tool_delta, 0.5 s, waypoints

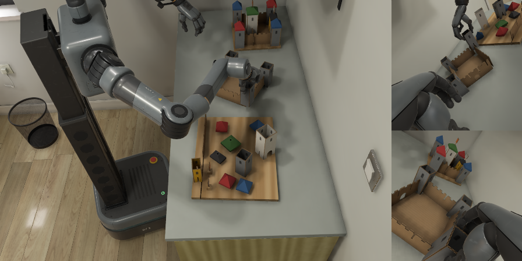R 126 1093 1124, 0 100 1, 53 -1 85, 38, tips 17 20 123, 26 74 124, 6 74 124, -13 42 57. L -105 1040 1467, 1 100 0, -86 0 51, 45, tips 17 -16 123, 26 -78 124, 6 -78 124, -15 -78 121. Base. Camera 1232, -6 77 64, 100 8 0

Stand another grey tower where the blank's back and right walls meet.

R499508508500500500486t501512498i499493499m500495498r500499501 L500499500500500500501t500500500i500500500m500500500r500499500 B500500500
